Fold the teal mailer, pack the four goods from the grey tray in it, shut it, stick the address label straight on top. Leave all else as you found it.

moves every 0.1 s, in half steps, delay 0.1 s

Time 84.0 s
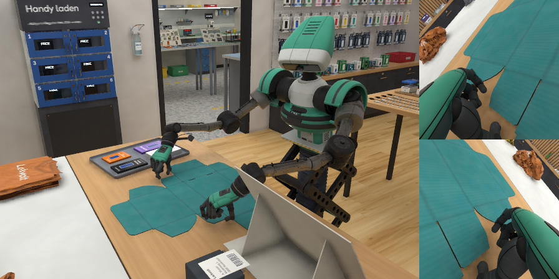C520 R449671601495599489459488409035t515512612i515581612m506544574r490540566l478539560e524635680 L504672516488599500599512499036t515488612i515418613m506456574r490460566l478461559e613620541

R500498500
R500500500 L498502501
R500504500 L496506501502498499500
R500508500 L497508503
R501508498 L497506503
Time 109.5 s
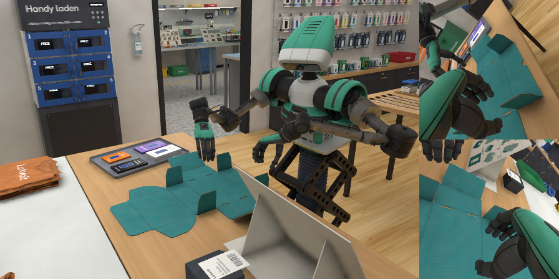C520 R501641579503600493519492402046t515518624i521578625m504580625r488581622l472583609e524631672 L555639563473596490562509422037t515480624i521428625m504427625r487427622l472425609e663606533

R515574469505506503500i500503500m500501500 L509544541487510507500t500499500i500499500
R508582483504504501500 L495554528486510508500i500499500
R504586491504504501500e510522508 L485560512486508508500
R503578495504504501500e502512514 L480556501487508507500
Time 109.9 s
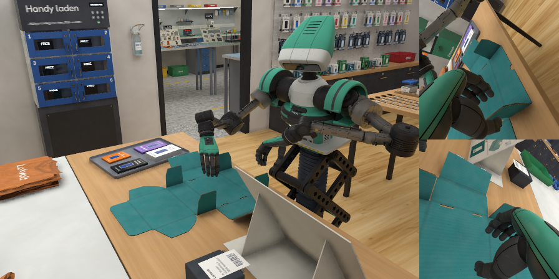C520 R503656573502600497515497401052t515514624i521580625m504581625r488581622l472583609e528635671 L557648570468593482557504418036t515479624i521428625m504428625r487427622l472425609e663609533

R501560498504504501500e499508513 L484542494489506505500
R501542498 L490528494493504504500
R502534499 L497524497
R501532502 L500522500
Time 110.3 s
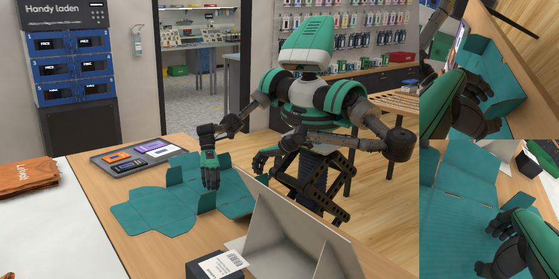C520 R504666572501600499513499401052t515514624i521580625m504581625r488581622l472583609e528636672 L554655569464591478554501416036t515479624i521428625m504428625r487427622l472425609e662611533

R500530500 L500516500
R500524500 L500510500
R501524502
hold
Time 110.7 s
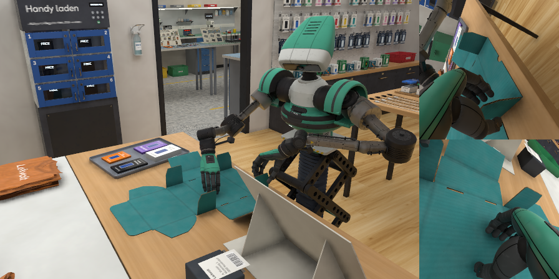C520 R504670572501600499513499401053t515512624i521580625m504581625r488581622l472583609e529637672 L554659569464591478554501416036t515479624i521428625m504428625r487427622l472425609e662613534

hold
hold
Rt501502501
L495500497
hold
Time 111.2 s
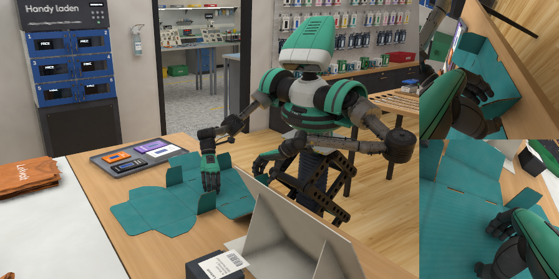C520 R504670572501600500513500401053t515512624i521580625m504581625r488581622l472583609e528637671 L554659569464591478554501416036t515479624i521428625m504428625r487427622l472425609e662613534

Rt501502501
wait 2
Rt501502501 L496498499
Lt500497500i500502500m500502500r500503500l500503500
L496498499t500495500i500505500m500505500r500506500l500505500
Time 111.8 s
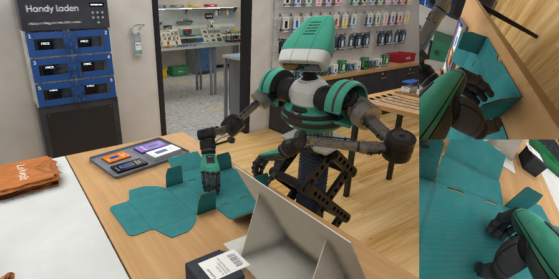C520 R504670572501600500513500401053t515513625i521580625m504581625r488581622l472583609e528637671 L553659569464591478554501416036t515479624i521428625m504428625r487427622l472425609e661613534

Rt501503500 Lt500495500l500505500
Lt500496500i500505500m500505500r500506500l500505500
Lt500496500i500505500m500505500r500506500l500505500
Lt500496500i500505500m500505500r500506500l500505500
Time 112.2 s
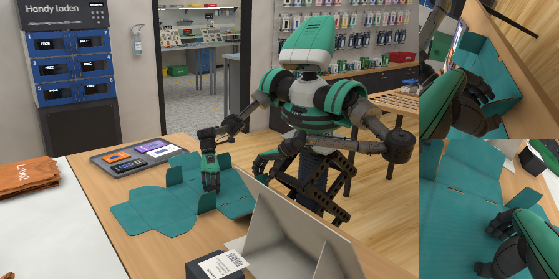C520 R504670572501600500513500401053t515513625i521580625m504581625r488581622l472583609e528637671 L553658569464591478554501416024t515473624i521434625m504434625r487434622l472431609e661613533

Lt500496500i500505500m500505500r500506500l500506500
Lt500496500i500505500m500505500r500506500l500506500
Lt500496500i500505500m500505500r500506500l501506500
Lt500495500i500505500m500505500r500506500l501506500
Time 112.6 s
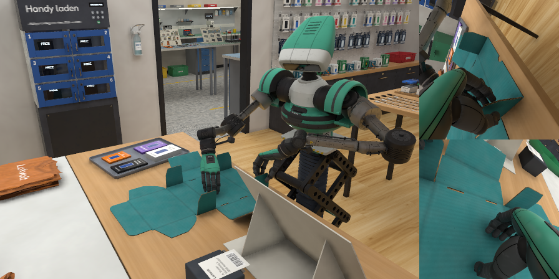C520 R504670572501600500513500401053t515513625i521580625m504581625r488581622l472583609e528637671 L553658569464591478554501416013t515468624i521440625m504440625r487442622l472439609e661613533

Lt500495500i500505500m500505500r500506500l500506500
Lt500495500i500505500m500505500l500505500
Lt500495500i500506500m500505500
Ri501499500 Lt500498499i500501499m500500499l500504500
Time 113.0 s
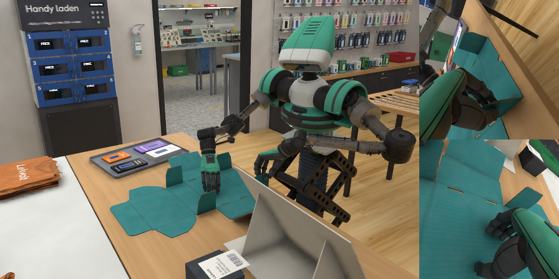C520 R504670572501600500513500401053t515513625i521580625m504581625r488581622l472583609e528637671 L553658569464591478554501416003t515463625i521445626m504446625r487448622l472445609e661613533

Lt500493497i500502498m500500499r500502499
Lt501488495i500504497m500501498r501503499
L496500499t501487496i499505498m500502499
L491494496501500498500t501489496e489496497
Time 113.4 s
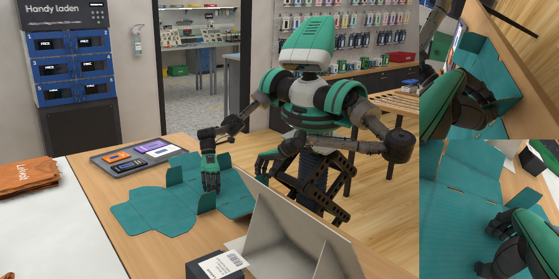C520 R504670572501600500513500401052t515513625i522580625m504581625r488581622l472583609e528637671 L553658569464591478554501416000t515462624i521447625m504447624r487448622l472449610e661613533

Ri499500500 L483486490503500495500r500504498
L473480484506500490500i500505498
L463478479507500488500m500503499
L454476475509500487500
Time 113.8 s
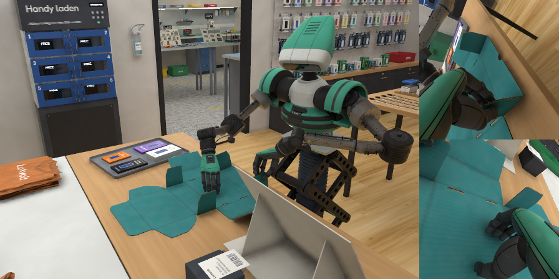C520 R504670572500600500513500401052t515513625i521580625m504581625r488581622l472583609e528637671 L551657568467592480554500416000t516461624i520447625m504447624r487448622l472449609e657613533

Rt502503499 L449480470509500487500t499489496
Rt503502500 L446484469509500487500i500503499
L444490467509498487500
Rt504501500 L444500467509498487500t497488496r501506498
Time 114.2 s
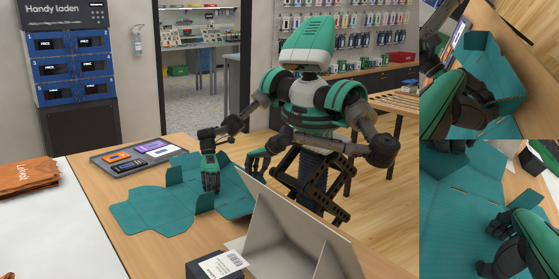C520 R504670572500600499513499401051t514515624i521580625m504581625r488581622l472583609e528637672 L542653562478597487553500415000t517462624i521448624m504447625r487447623l472449609e642617533

Rt504500500 L446510469509498487500
Rt504500501i501500500 L451518471507500488500
Rt504499501 L456522474507500488500t497489496m501504498r501503499
L463524479506500490500r501502499
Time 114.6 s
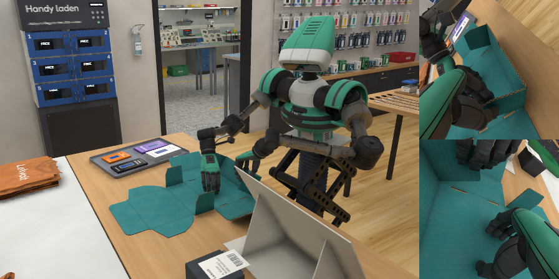C520 R504670572500600499513499401050t514515623i521581625m504581625r488581622l472583609e528637672 L533655557487599492553501415000t516461624i521448625m504446625r487452621l472449609e630619535

Rt505498501 L471524483504498493500t498490497
L478520487503498495500
Rt505498502 L485516491
Rt505497502i500499501 L492510494499500498500t499491497m500506497
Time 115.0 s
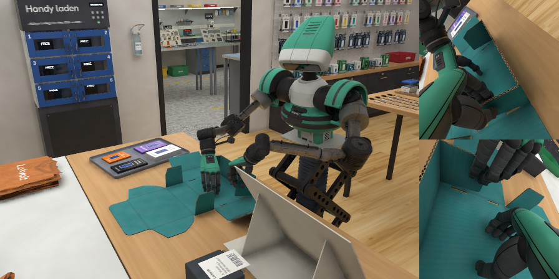C520 R503670572500600499513499401050t514515624i522580625m504581625r488581622l472583609e528637671 L528658555492600496554501416000t515460624i521447625m504445626r488452621l472449609e624620537

hold
Ri499500500
R501524504499502498500t506496500
hold
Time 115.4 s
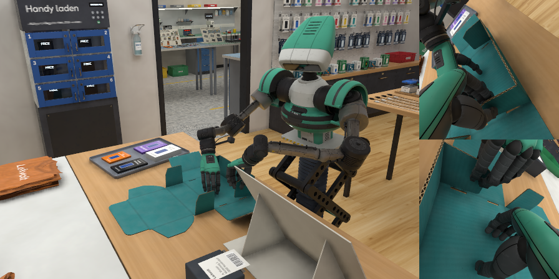C520 R504670572500600500513500401050t514515625i521580626m504581625r488581622l472583609e528637671 L528659554492600496554500416000t515460624i521447625m504446626r488452621l472449609e624620537

hold
Rt506495501
R501512504t502504501i500494500m500495501r500494500l500493500 L498506499t501483493i499508497m500509495r500501499
R503494505t501510500i500489500m500489500r500489500l500488500 L497510497t503472486i499514494m501512493r500502499
R503472505498512499500t501511500i500488500m500488500r500488500l500487500 Lt503471485i499515493m501513492r501503499
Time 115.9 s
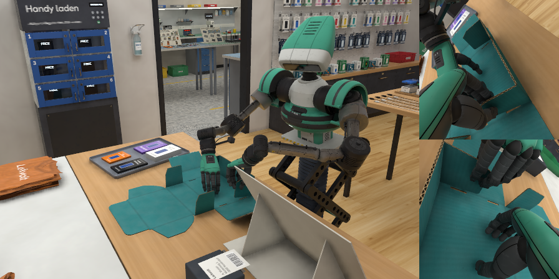C520 R504670573501600501513500401042t514518625i521574626m504575626r488575622l472576609e528637672 L528659554492600496554500416000t515460623i522448625m504446625r488453620l472449609e624620537

R503444503498534499500t501501500i500499500m500499500r500493500l500495500 L498508499t503471485
R505430503498552501500t501513497i500493498m500496499r500495500l500497500 Lm500514492
R509428504500560500500t500501500i500496500m500497500r500498500 L502506501500500500500
R516432504499562498500t500503500m500495500r500498500 L502506499
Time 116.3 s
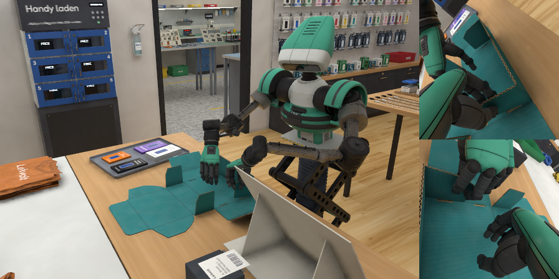C520 R505659573500600499488499401025t515528624i521567625m504570625r488567622l472569609e528637674 L527659554492600496554501416000t516460623i527449624m503446625r489455620l472449609e623620537

R522434505499562498500t500503500i500499500m500499500
R531440508500564500500t502518495i500492498m500496499
R541446514502564499500t500501500i500498500m500499500e499486482 Lt504470485i493515493
R550458518501564498500t500506498i500496499m500497499e493478481
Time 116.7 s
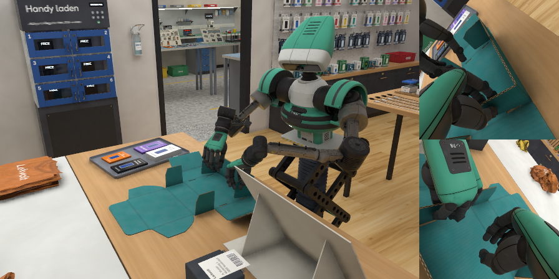C520 R511646575501600499442499418010t516538622i521561624m504565625r488566622l472568609e528636671 L527659554492600496554501416000t515460623i525449624m503446625r489456620l472449609e624620537

R558468518501562498500t499490503i500504501m500500501e485466481
R561486519502554499500t499493502e483468484 Lt505471485i498515493m503515491
R559506522502540499500m500501501e493482489
R549532520502524499500e506508498
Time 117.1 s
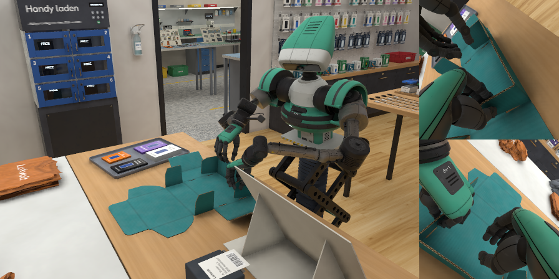C520 R522642579500600498416499445021t515529624i521564625m504565626r488566622l472568609e526631669 L528659554492600496554501416000t514459623i519448625m501446625r489456620l472449609e624620537

R533552514e513522509
R517556508e510524514
R505544503502500499500
R502534499t500503500i500498500m500498500r500495500l500494500
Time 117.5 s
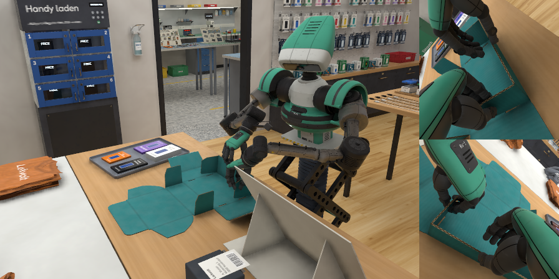C520 R527651581500600499414500449022t515528625i521565625m504565626r488566622l472568609e528636671 L527659554492600496553501415000t514459623i518448625m501446625r489456620l472449609e624620537

R499530498t501510498i500496499m500497499
R500524500t500503500i500498500m500497500r500498500l500499500 Li501514494m504516491
R498514501t500499500i500496500m500495500r500495500l501496500
Rm500495500r500495500l500495500
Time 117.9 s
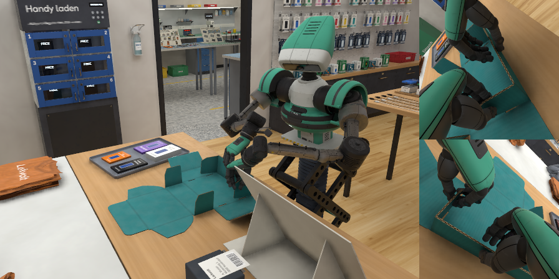C520 R527656581500600499414500449015t515532624i521561625m504561625r488561622l472564609e528637672 L527659554492600496554501416000t514459623i518448625m505446625r489456620l472449609e623620537

Rt500499500i500496500m500495500r500494500 Lt505472486m500514491
Ri500496500m500495500r500494500l500495500
Ri500496500m500495500r500494500l500495500
Ri500495500m500495500l501495500 Lm504516490r500501499
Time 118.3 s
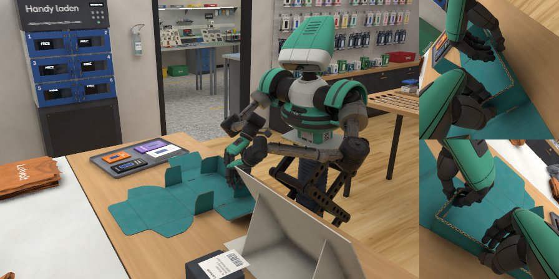C520 R527656581500600499414500449011t515531624i521557625m504555625r488554622l472557609e528637672 L527659554492600496553501415000t514459623i518448625m501446624r489456620l472449609e624620537

Ri500495500m500496500
Rt500502500m500499500
Rt501515496i500494497m500496498 Li502515493r500499500
Rt500504500i500498500m500499500
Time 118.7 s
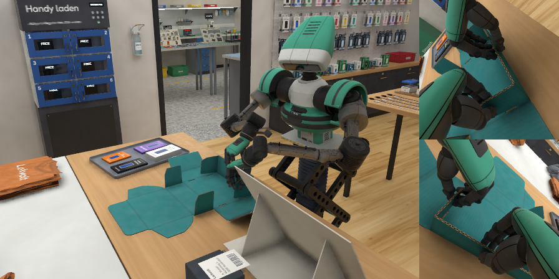C520 R527656581500600499414500449005t515532624i521551625m504551625r488551622l473553609e528637672 L527659554492600496553501415000t514459623i518448625m503446624r489456619l472449609e624620537

Rt501508498i500498499m500498499r500496500l500496500
R499504498t503519493i499491496m501495497
R499512498t504531485i499485492m501492495
R498520499t505533484i499485493m501492496r501494497
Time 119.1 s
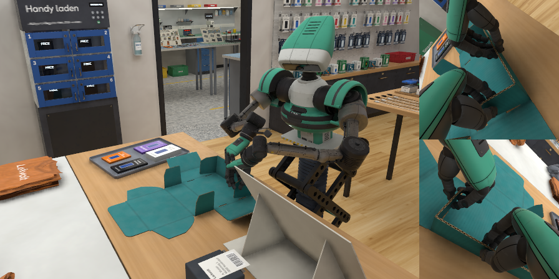C520 R527656581500600499414500449000t514535624i520548624m504549624r488549623l473550609e528637672 L527659554492600496554501416000t515460623i525449625m503447624r489456619l472449609e623620537

R495530497
R493540496r501494497
R493548496i500486493 Li494515492
R493552496r501496498
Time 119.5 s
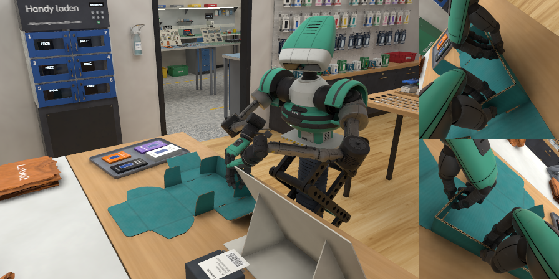C520 R527658581500600498414499449000t514534624i520545623m505546623r488547621l473549609e529638673 L527659554492600496554501416000t515460623i526449625m503447624r489456619l472449609e623620537

Lt505471486i493516492
R493538498
hold
hold
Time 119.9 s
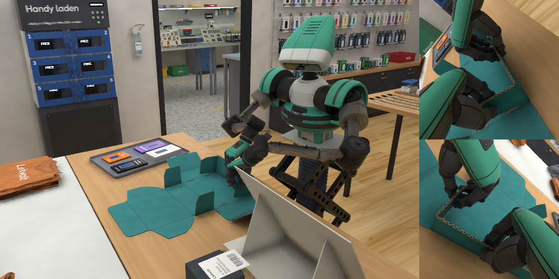C520 R527659581500600498414499449000t514533624i520545623m505546622r488546621l473549609e529638673 L528659554492600496554501416000t514460623i523448625m503447624r489456619l472449609e624620537

L495504495t507472486m502516490
hold
hold
Lm500514491
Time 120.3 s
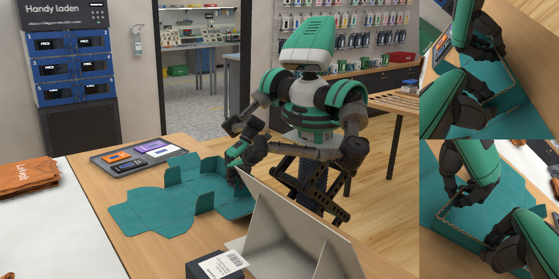C520 R526659581500600498414499449000t514533624i520545623m505546622r488546620l473549609e529638673 L527659554492600496554501416000t515460623i523448625m506447624r489456619l472449609e623620537

L495504495
L495504495t507472486m501515490
Lm504517489
hold
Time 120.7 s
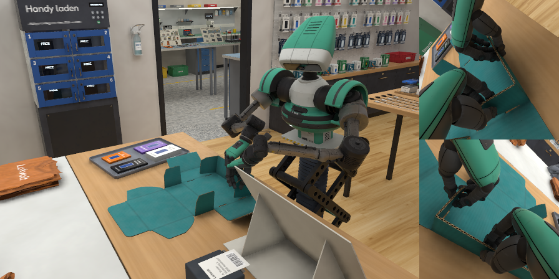C520 R526659581500600498414499449000t514533624i520545623m505546622r488546620l473549609e529638673 L528659554492600496554501416000t515460623i523448625m503447624r489456619l472449609e623620537

hold
Lt504484494i497510496m501509495
Lt500498500i500501500m500501500
Lt500501500i500499500m499499500r500499500l500499500
Lt500501500i501499500m499499500r500498500l500498500
Lt500502499i500498499m499498499r500497500l500497500
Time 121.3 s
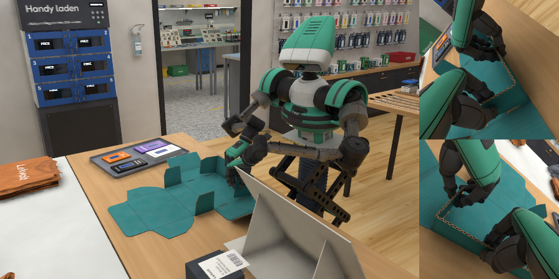C520 R526659581500600498414499449000t514533624i520545623m505546622r488546620l473549609e529638673 L527659554492600496554501416001t515462624i523446625m504445625r489455619l472449609e623620537

Lt500502499i500498499m499498499r500497500l500496500
Lt500508500i501490500m499492500r499489501l500489500
Lt500508501i499489500m500489500r499482502l500487500
Lt500507501m500490500r500483502
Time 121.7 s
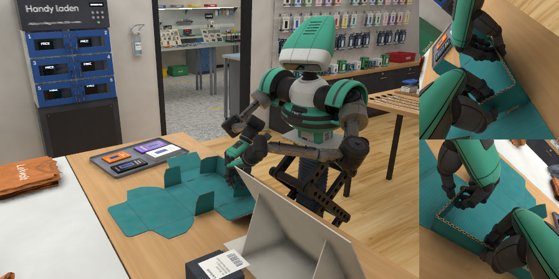C520 R526659581500600498414499449000t514533624i520545623m505546622r488546620l473549609e529638673 L527659554492600496554501416012t515467623i524440625m503439624r488448619l472440609e623620537

Li498497501m501497501r500487502l500494500
L497504497t500505501i499496501m501498501r500492501l500494500
L499502496t500508500i499494500m501496500r499493501l500492500
L492500492501500502500m500495500
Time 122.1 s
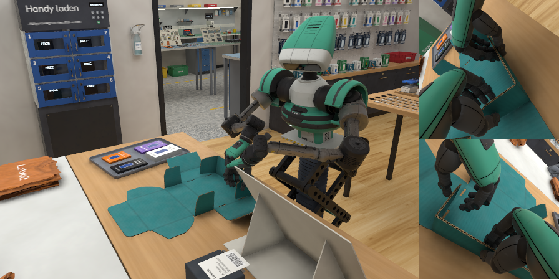C520 R526659581500600498414499449000t514533624i520545623m505546622r488546620l473549609e529638673 L527659554492600496554501416024t515472624i522433626m504432625r488432621l472432609e623620537

L474498478497500505500
L452498465494500510500
L438496454491502513500
L432498452489502515500
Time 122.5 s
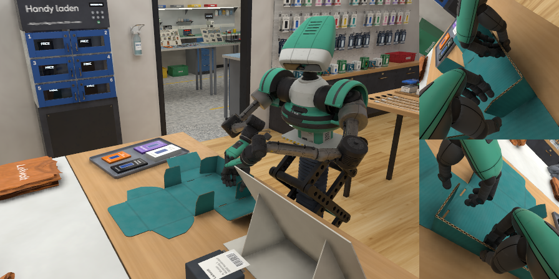C520 R526659581500600498414499449000t514533624i520545623m505546622r488546620l473549609e529638673 L522658550487599493554501416036t515479624i521428625m504428625r487427622l472425609e618619538

L427500451490502517500
L427504451490500517500
L427506451490500517500
L425508451488502518500
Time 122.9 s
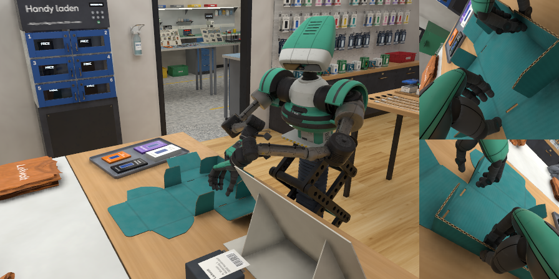C520 R526659581500600498414499449000t514533624i520545623m505546622r488546620l473549609e529638673 L508657541476596487553501415036t515479624i521428625m504428625r487427622l472425609e608617543

L423512452488502518500
L431510456489500515500
L448510468493500512500
L467508478494500508500
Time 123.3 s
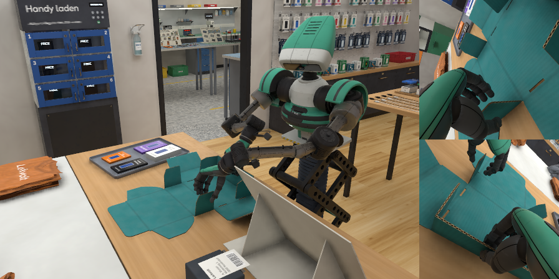C520 R526659581500600498414499449000t514533624i520545623m505546622r488546620l473549609e529638673 L496658533467592481552501414036t515479624i521428625m504428625r487427622l472425609e598614549

hold
hold
hold
hold
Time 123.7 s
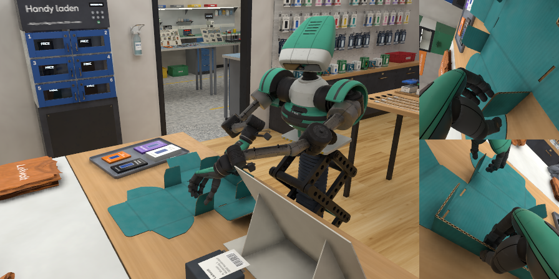C520 R526659581500600498414499449000t514533624i520545623m505546622r488546620l473549609e529638673 L492658531464591478552500414036t515479624i521428625m504428625r487427622l472425609e594612551

hold
L495506495
L492508494
L492510494
hold
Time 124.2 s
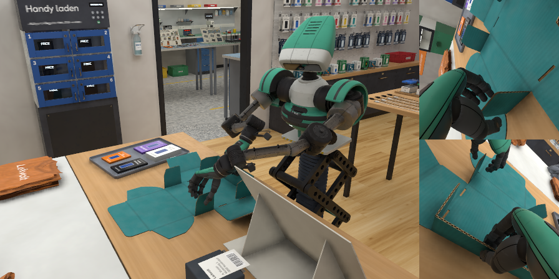C520 R526659581500600498414499449000t514533624i520545623m505546622r488546620l473549609e529638673 L492659530464591478552500414036t515479624i521428625m504428625r487427622l472425609e594612552

hold
hold
Rt505533485i500489495r500498499 L501506498500498500500
Rt505531487i500491495m500497499r500499499 L508508500502496499500t500498500i500502500m500503500r500503500l501502500
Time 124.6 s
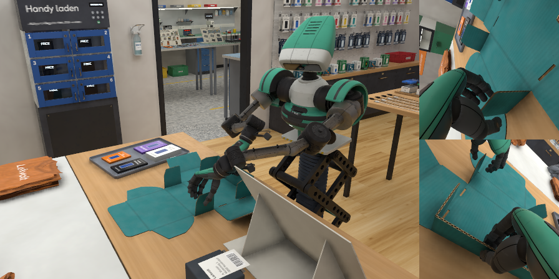C520 R526659581500600498414499449000t514533624i519545623m505546622r488546620l473549609e529638673 L492659530463590478552500415036t515479624i521428625m504428625r487427622l472425609e594612552

Rt505529488i500492496 Lt500495500i500504500m500505500r500506500l501505500
Rt504527489i500493496m500498499r500499500 L501508498i500504500m500505500l500505500
Rt504526490i500493497m500498500 L495506497500500500500t500496500i500504500m500505500r500506500l500504500
Rr500499500 Lt500497500i500504500m500505500r500506500l500505500
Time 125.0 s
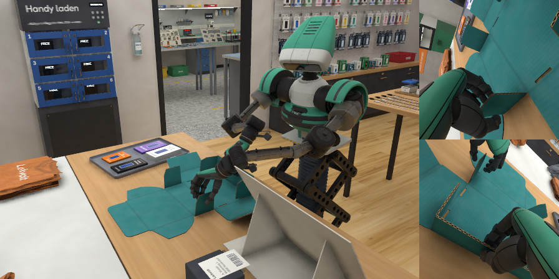C520 R526660580500600498414500449000t514533624i519545623m505546622r488547621l473549609e529639673 L493660531464591478553501415026t515474624i521433625m504433625r487434622l472431609e597614550

Rt504525491i501493497 Lt500497500i500504500m500505500r500506500l500505500
Lt500497500i500504500m500505500r500506500l500505500
Rt504524491m500498499 Lt500496500i500504500m500505500r500506500l500506500
Ri498494497 Lt500496500i500504500m500505500r500506500l500506500
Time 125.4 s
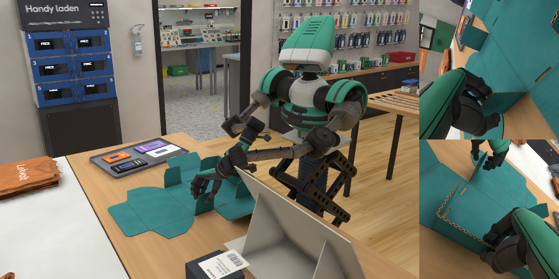C520 R526661581500600498414499449000t514533624i522545623m504546623r488547621l473549609e529639673 L493660531464590478553501415018t515471624i521437625m504439625r487441622l472436610e597614550

R496524499 Lt500496500i500504500m500505500r500506500l500506500
Lt500496500i500504500m500505500r500506500l500506500
Lt500496500i500505500m500505500l500506500
Lt500496500i500505500m500505500
